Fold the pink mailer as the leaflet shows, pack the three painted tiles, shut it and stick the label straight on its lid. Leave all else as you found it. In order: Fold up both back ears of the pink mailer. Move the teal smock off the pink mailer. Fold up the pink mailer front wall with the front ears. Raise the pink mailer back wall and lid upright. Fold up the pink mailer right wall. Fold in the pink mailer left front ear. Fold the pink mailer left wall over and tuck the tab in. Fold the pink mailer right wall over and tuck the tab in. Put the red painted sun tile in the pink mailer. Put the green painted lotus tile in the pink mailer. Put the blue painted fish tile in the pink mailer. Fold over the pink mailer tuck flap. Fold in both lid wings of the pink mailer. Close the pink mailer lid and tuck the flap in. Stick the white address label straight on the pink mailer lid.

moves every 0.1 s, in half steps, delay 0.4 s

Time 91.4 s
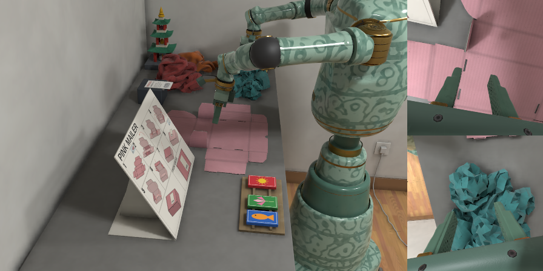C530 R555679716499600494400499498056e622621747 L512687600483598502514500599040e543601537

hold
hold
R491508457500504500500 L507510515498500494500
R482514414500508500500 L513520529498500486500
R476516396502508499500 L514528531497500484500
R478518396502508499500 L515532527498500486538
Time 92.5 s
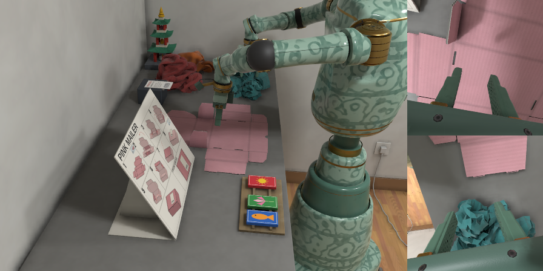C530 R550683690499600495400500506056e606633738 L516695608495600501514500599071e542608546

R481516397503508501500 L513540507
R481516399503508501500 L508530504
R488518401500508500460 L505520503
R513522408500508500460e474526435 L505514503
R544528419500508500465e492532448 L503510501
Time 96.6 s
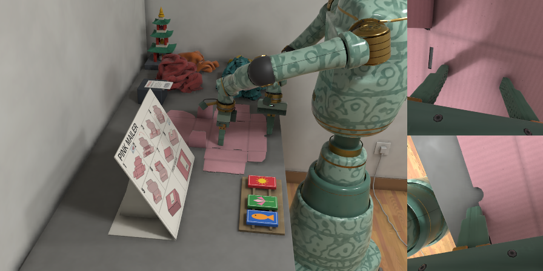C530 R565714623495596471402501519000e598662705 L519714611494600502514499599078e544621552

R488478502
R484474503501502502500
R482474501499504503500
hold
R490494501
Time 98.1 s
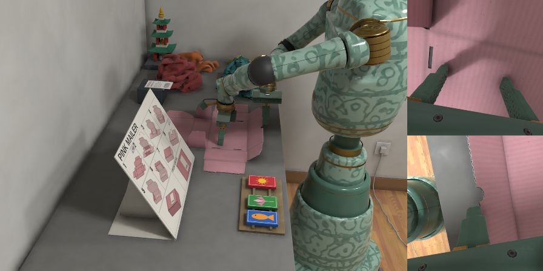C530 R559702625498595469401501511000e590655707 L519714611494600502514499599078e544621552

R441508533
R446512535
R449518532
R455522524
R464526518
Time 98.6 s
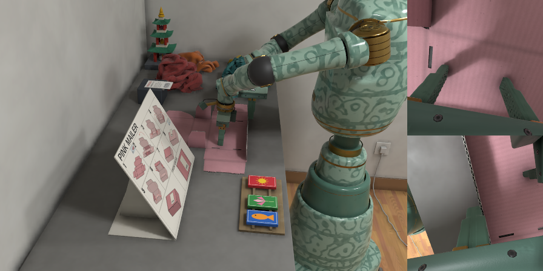C530 R544700630498598478401501514000e582650703 L519714611494600502514499599078e544621553

R473526513505500503500
R478530511
R480534510503502501500
R482536510
R484534509 L506514498
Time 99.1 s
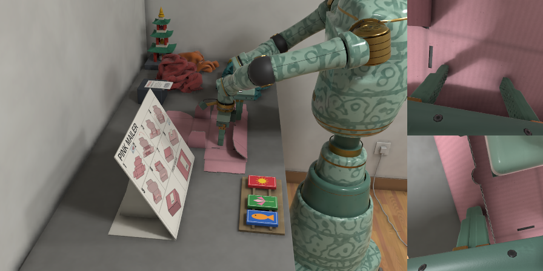C530 R535704634498598478401501514000e581650702 L519714611494600502514499599078e544621553

R486532509
hold
R488528510
hold
hold
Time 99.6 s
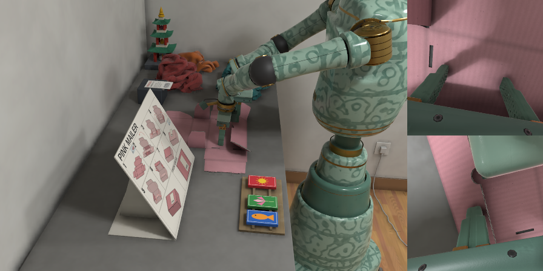C530 R533707634498598478401501514000e581650701 L519714611493600502513499599078e544621553

hold
hold
hold
R526486509509500508500
R559460513514498517500e522500537
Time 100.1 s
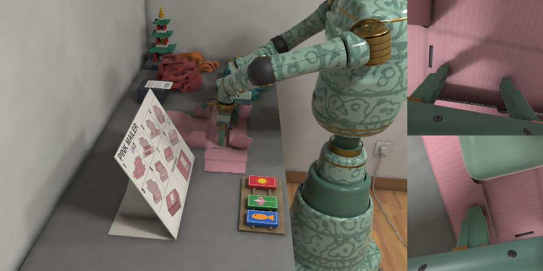C530 R532709634498598478401501514000e581651700 L519714611494600501513499599078e544621553

R579462526514498519500
R580476542516498518500
R571504560515496516500
R555530571513496515500
R534548577509498510500
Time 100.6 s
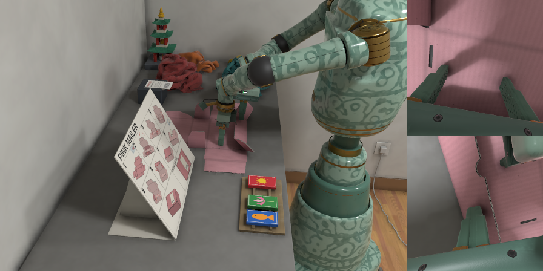C530 R543703638488598486401489513000e585651707 L519714611494600501514499599078e544621553

R510552574
R479532555
R453508531
R445492513
R446486500
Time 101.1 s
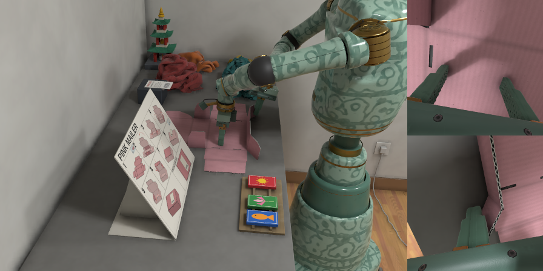C530 R554710656477597495403477509000e600650722 L519714611494600501514499599078e544621552

R448484487499500498500
R451484475501500496500
R460486464503500491500
R469492453505502484500
R482500449504502480500
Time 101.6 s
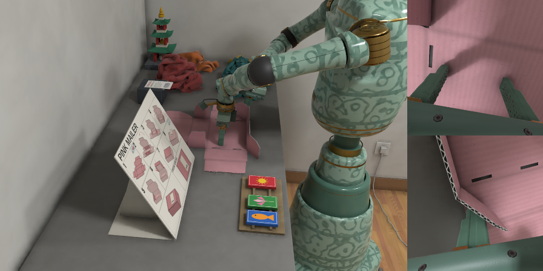C530 R541709659478597495403478509000e594648720 L519714611494600501514499599078e544621553

R493502450500500481500
R505502455498500488500
R515502460
R519502467
R520502475
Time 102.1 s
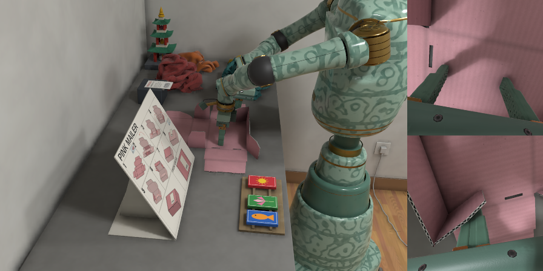C530 R534708647493600498401493509000e581647706 L519714611494600501514499599078e544621553

R517502482
R515500487
R510500493
hold
hold
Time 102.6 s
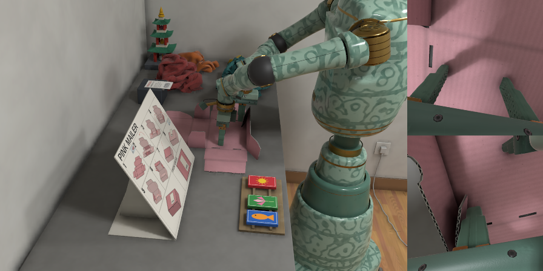C530 R539708639494600498401494510000e580649701 L519714611494600501514499599078e544621553

hold
hold
hold
R500502500
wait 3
R499476498
R497450499
R496440499
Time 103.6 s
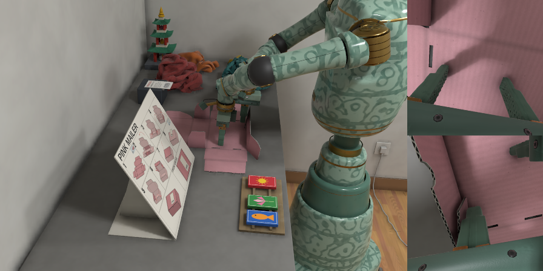C530 R540708638494600497401495510000e580649701 L519714611494600501514499599078e544621553

R490446495499500498540 L503506495498500501460
R466466479494498494540 L494474479500498506460e492470480
R442488461489496491540 L482436462500496515460
R446508446481496493540 L473412454501496518460
R462520438473498500540 L466412450501496518468
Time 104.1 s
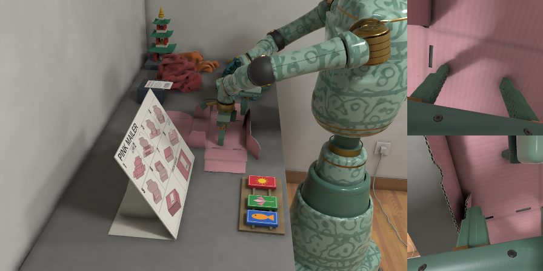C530 R539697637494600497401495510010e576644702 L519714611494600501513499599073e544621552

R473530439470500505513 L451426456501496516500
R479538444470500505500 L431444467500496513500
R484556461480500504500 L414470480500498506500
R491570478 L403492492
R497556490 L406512500
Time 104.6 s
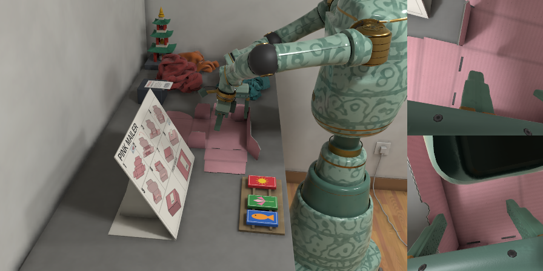C530 R527699623499597478400501507091e574647691 L511694599479598502510500600000e543605538

R499534498 L417530503
R500524500 L448556501
R503522501 L477574501
R503522501 L492554502
hold
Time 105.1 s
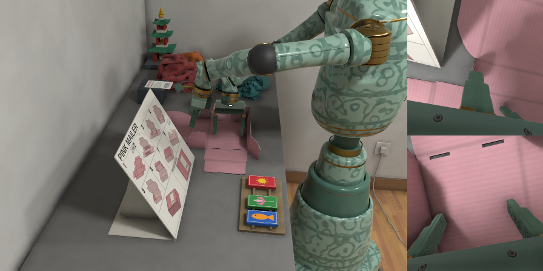C530 R525713617498595469400500507091e577653684 L486694597477597502509500600000e542610545

hold
hold
hold
hold
L497502499
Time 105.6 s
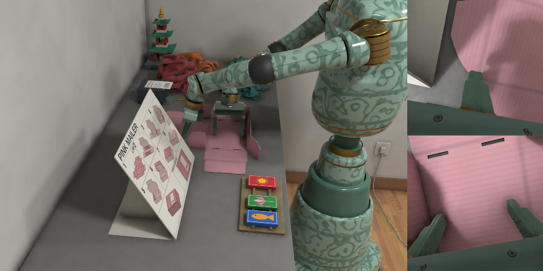C530 R525713617498595469400501507092e577652684 L483704597476597502509500600000e543619551

hold
L498502501
hold
hold
L508506498e499492496
L520510496
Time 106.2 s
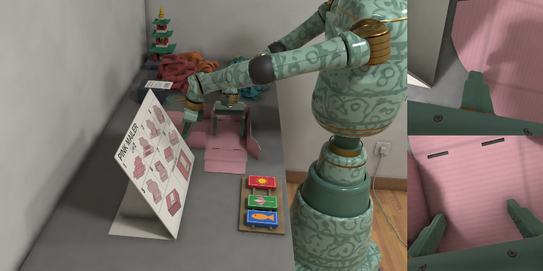C530 R525713617498595469400501507092e577653684 L483704597476597502509500600000e543619551

L522498497501500502500
L525488499501500502500
L529482499501500502500
L532482496
L537482497500502500500
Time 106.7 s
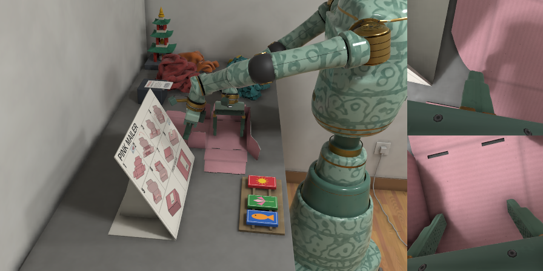C530 R525713617498595469400501507092e577652684 L486704596474597502509500600000e543616548

L541484498
L544490495500500494500
L546494494499500490500
L549500495499500490500
L547506496500500492500
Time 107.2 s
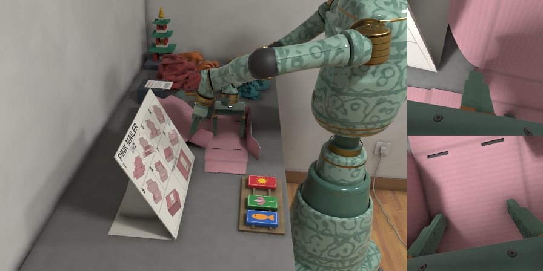C530 R525713617498595469400501507092e577652684 L493697596470595503510500600000e543609541

L544510495499500490500
L542514495498500486500
L538518495499500482500
L534520494497500478500
L530518495496498472500
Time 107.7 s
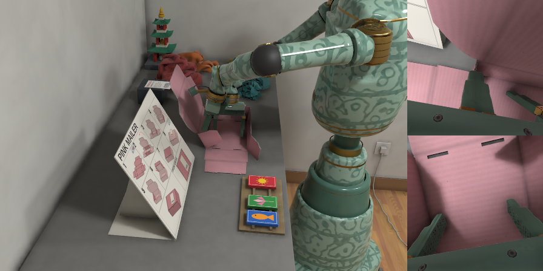C530 R525713617498595469400501507092e577652684 L504695595476597502510500600000e543606536

L526514496497500470500
L518510499498500480500
L508508500499500490500e499500509
L504508499
hold
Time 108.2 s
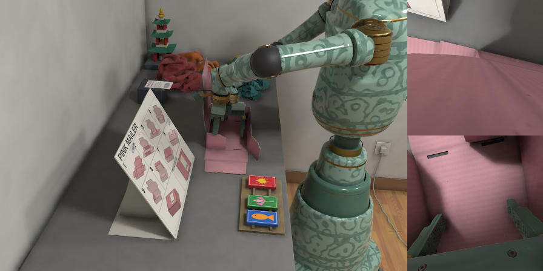C530 R525713617498595469400501507092e577652684 L513698594496600500509500600000e543608537

R504518505503502501468 L502508499
R513490529511502501500 L502512499
R521458556519502500500 L500514500
R518438559516512497500
R517442555511524496500
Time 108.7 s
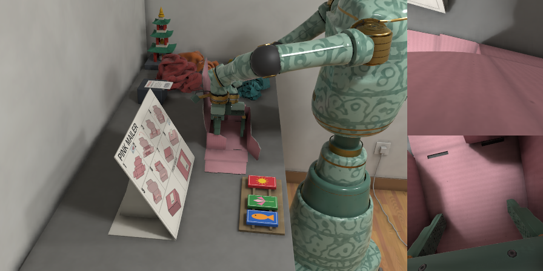C530 R525713617498595469400501507077e577652684 L514698594499600500509500600000e543607537

R513448550509532495500
R510450547506536494500
R509454550504536492500
R506458553505536494500
R502472560505536494500
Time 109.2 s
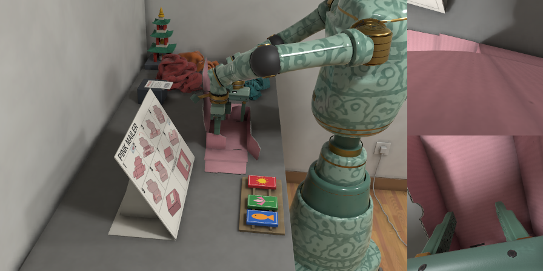C530 R530699632496598481403501523060e577647698 L514698594499600500509500600000e543607538

R495486566505536494500
R492494569505536494500
R490500570505536494500e519492534
R488502571503534495500
R488502569503534495500
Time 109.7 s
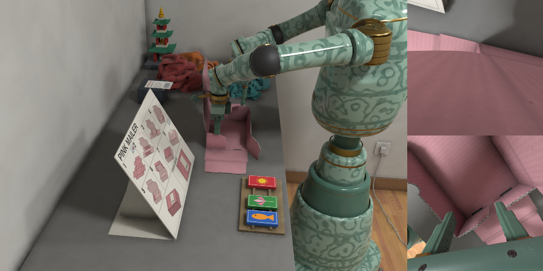C530 R531690647495599487416503554060e578641710 L514698594499600500509500600000e543607538

R490502568505536494500
R490502568505536496480
R491508567505536496500
R496514568505536496500
R499522565505534494500
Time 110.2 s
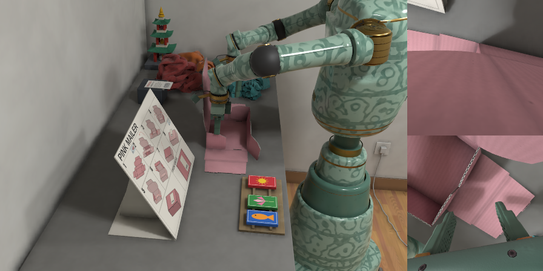C530 R528690666496600491439504579060e583637720 L514698594499600500509500600000e543607538

R502528562505534494500
R504532561505536496500
R504534561503534497500
R504540561503532497500
R504548555503526497500
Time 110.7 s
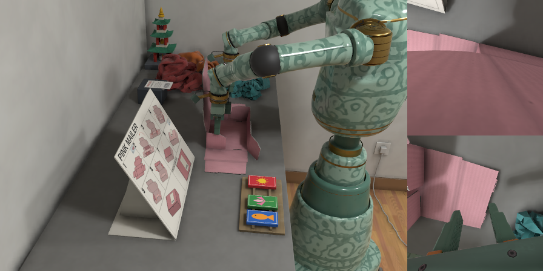C530 R528694684498600497469502595040e588636726 L514698594499600500509500600000e543607538

R503560537502514499500
R501570518502504499500
R499558504
R499536498
R499518498
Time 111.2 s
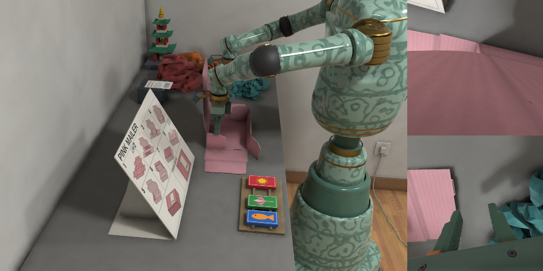C530 R529707699500600500495500600040e593638728 L514698594499600500509500600000e543607538

hold
hold
R499506482
R498502467
R499500463
